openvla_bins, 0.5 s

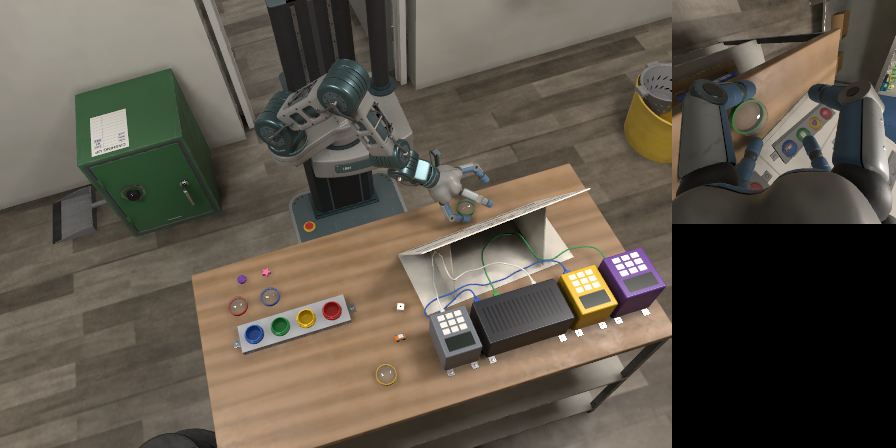R 384 -72 1593, 82 30 49, 41 30 -86, 96, tips 0 -60 158, 55 0 157, 0 55 157, -60 0 158. Base. Camera 2186, -12 -52 -84

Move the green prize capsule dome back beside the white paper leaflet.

100 99 91 130 135 137 147 128 131 128 128 128 128 128 128 128 131 128 128 128 128 128
